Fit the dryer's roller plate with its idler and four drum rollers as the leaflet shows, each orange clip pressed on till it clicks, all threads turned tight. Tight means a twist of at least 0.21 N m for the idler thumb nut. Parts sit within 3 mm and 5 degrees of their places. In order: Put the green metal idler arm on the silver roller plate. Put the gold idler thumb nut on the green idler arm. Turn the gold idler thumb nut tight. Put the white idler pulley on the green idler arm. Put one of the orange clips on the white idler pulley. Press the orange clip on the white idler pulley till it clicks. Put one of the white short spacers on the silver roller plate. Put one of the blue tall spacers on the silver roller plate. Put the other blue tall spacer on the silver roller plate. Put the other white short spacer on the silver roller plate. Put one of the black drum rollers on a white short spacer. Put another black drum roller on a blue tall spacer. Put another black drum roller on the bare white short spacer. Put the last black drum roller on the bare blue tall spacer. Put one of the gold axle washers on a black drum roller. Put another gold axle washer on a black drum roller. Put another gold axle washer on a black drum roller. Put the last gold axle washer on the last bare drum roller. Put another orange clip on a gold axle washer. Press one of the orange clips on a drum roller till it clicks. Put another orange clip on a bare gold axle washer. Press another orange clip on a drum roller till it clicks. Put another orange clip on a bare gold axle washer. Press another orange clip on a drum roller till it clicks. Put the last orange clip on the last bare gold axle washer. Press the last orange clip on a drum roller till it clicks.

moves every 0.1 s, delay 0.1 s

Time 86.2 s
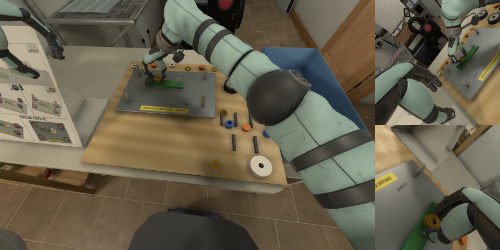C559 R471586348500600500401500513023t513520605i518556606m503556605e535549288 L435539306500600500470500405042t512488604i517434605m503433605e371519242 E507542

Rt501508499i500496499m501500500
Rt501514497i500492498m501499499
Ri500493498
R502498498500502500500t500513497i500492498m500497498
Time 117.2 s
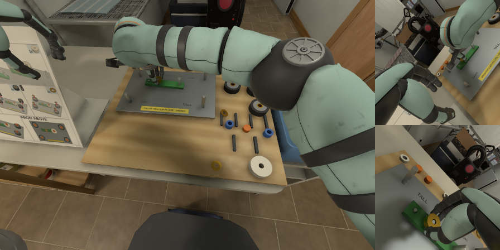C559 R471586348500600501515499599021t512522605i518556606m503556606e533535286 L435540306500600500470500405042t512488604i517434605m503433605e371519241 E507542

Rt500499500i500501500m500501500
Rt500498500i500501500m500502500
Rt500498500i500502500m500502500
Rt500497500i500502500m500502500
Rt500496500i499505499m500505499
Rt500497500m500504499
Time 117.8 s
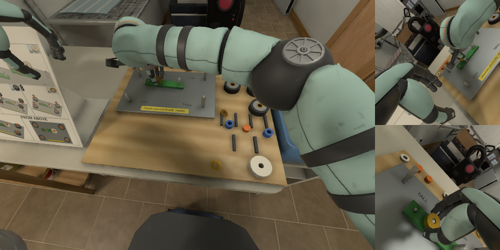C559 R471586348500600500515500599025t512520605i518559606m503558606e533535286 L435540306500600500470500405042t512488604i517434605m503433605e371519242 E507542

R501498499i500502499m500502499
hold
R501498499500490500500t501500500e508498502
R501499498500469500500i500499500
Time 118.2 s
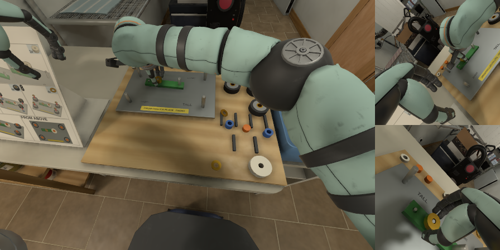C559 R471586348500600500515500599032t512517605i517562605m503562605e532536286 L435540306500600500470500405042t512488604i517434605m503433605e371519242 E507542

R501499498500453500500
R502498499500449500500
R502498499500448501500
R501498499500448501500
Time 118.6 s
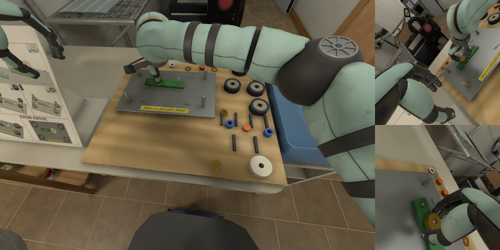C559 R470586348501600500456501590031t513517605i517561605m503561605e546539290 L435539306500600500470500405042t512488604i517434605m503433605e371519242 E507542

R501498499500450501500
R501498500500454500500
R501499500500459500500
R501500497500474501500
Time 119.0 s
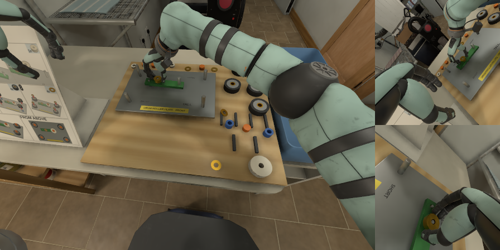C559 R471586348501600500406501535031t513517605i517561605m503561605e544547290 L435539306500600500470500405042t512488604i517434605m503433605e371519241 E507542

hold
hold
hold
hold
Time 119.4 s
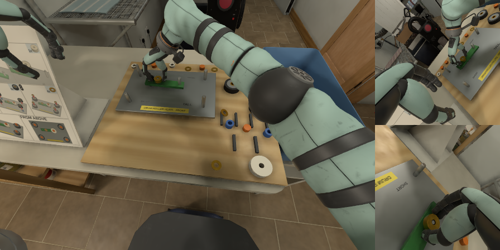C559 R471586348500600500401500513031t513517605i517561605m503561605e536547288 L435539306500600500470500405042t512488604i517434605m503433605e371519242 E507542

hold
Rt500505500i500496500m501495500
hold
Rt500505500i500496500
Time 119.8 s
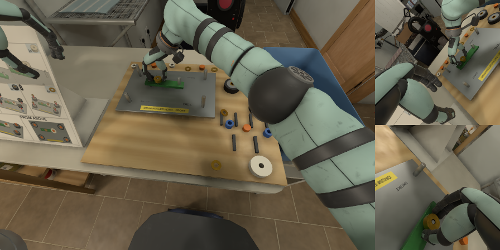C559 R471586348500600500401500513030t513518605i517561605m503561605e536547288 L435539306500600500470500405042t512488604i517434605m503433605e371519241 E507542

Rt499500500i500496500m500495500
Rt500499500i500496500
Ri500501500m500495500
Rt500506499i500499500m500500499
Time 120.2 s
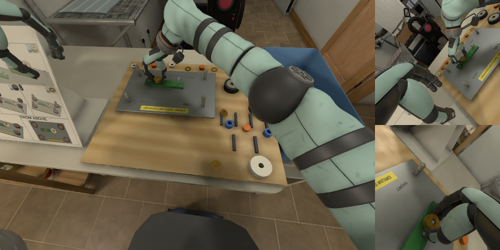C559 R471586348500600500401500513024t513519605i517556605m504555605e536547288 L435539306500600500470500405042t512488604i517434605m503433605e371519242 E507542

Rt501513497i500495499m500499499
Rt501515497i500492498m500498499
Rt500511497i500494498
R501497498500508500500t500511497i500493498m500496499
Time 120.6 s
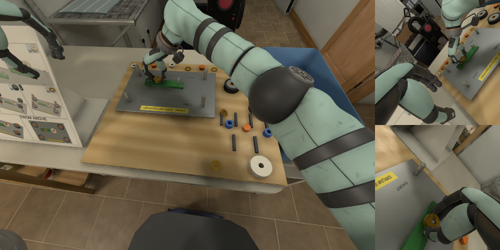C559 R471586348500600500401500513021t513522604i518556605m504555605e536547288 L435539306500600500470500405042t512488604i517434605m503433605e371519242 E507542

R501497498500524500500
R501498498500537500500t501513497e533495507
R501498498500545501500t501514496i499493498m500496498
R501498497500549501500t502516496i499492498
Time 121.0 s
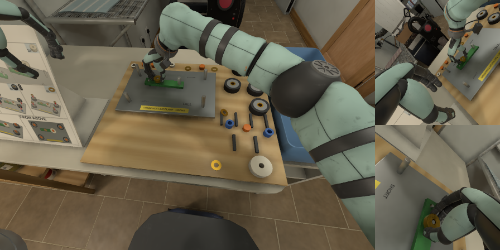C559 R470586348501600500415501553021t512522604i518555605m503555605e546546290 L435539306500600500470500405042t512488604i517434605m503433605e371519241 E507542

R501498497500551501500m500495498
R501498498500552500500t503515496i499490497m500494498
R500498498500552500500
R500498498500549500500
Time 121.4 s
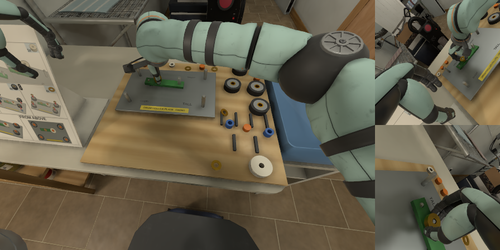C559 R471586348500600500476500597020t512523604i518556605m503556605e544536289 L435539306500600500470500405042t512488604i517434605m503433605e371519241 E507542

R501497498501532500500
R501497498501512500500
hold
hold
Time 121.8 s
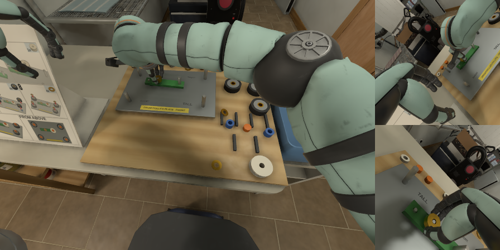C559 R471586348500600501515499599020t513523604i518556605m503555605e533534286 L435539306500600500470500405042t512488604i517434605m503433605e371519242 E507542

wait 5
Rt501508498i500494499m501496499
Rt500501500i500499500m500499500
Rt500499500i500501500m500501500
Rt500499500i500501500m500502500
Rt500498500i500502500m500502500
R501498499t500497500i500502500m500503500
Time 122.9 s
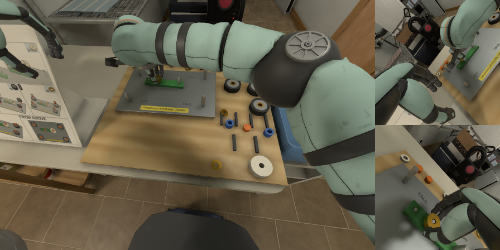C559 R471586348500600501515499599024t513521605i518558606m503558606e533534286 L435539306500600500470500405042t512488604i517434605m503433605e371519241 E507542

Rt500496500i500504500m500503500
Ri500502500
hold
Rm500501500
R501498498500490500500
